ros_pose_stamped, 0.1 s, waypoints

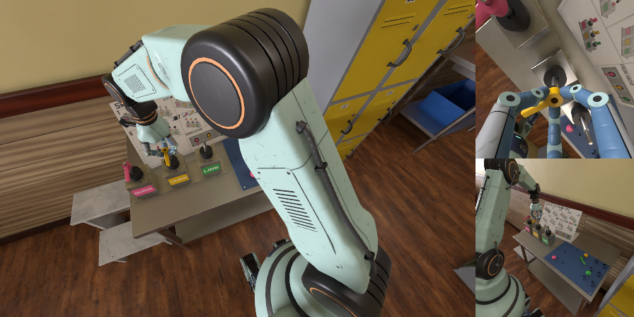R 468 284 198, 0 0 -100, 47 -88 0, 17, tips 0 -17 146, 15 9 146, -14 8 146. Base. Head -21 57. Camera 38 185 703, 51 -20 -84, -36 -93 0
pose: {position: {x: 0.4679, y: 0.2838, z: 0.1975}, orientation: {x: -0.971, y: -0.240, z: 0.001, w: 0.000}}
gripper: {position: 0.0171}
thumb: {thumb_x: 0.0000, thumb_y: -0.0167, thumb_z: 0.1463}
index: {index_x: 0.0147, index_y: 0.0086, index_z: 0.1462}
middle: {middle_x: -0.0139, middle_y: 0.0077, middle_z: 0.1462}
base: {forward: 0.0000, left: 0.0000, turn_left: 0.000}
head: {pan: -0.371, tilt: 0.991}

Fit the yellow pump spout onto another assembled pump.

pose: {position: {x: 0.4682, y: 0.2840, z: 0.1822}, orientation: {x: -0.971, y: -0.240, z: 0.000, w: 0.000}}
gripper: {position: 0.0026}
thumb: {thumb_x: 0.0000, thumb_y: -0.0047, thumb_z: 0.1403}
index: {index_x: 0.0017, index_y: 0.0006, index_z: 0.1382}
middle: {middle_x: -0.0009, middle_y: -0.0023, middle_z: 0.1382}
base: {forward: 0.0007, left: -0.0001, turn_left: 0.000}
head: {pan: -0.368, tilt: 0.987}
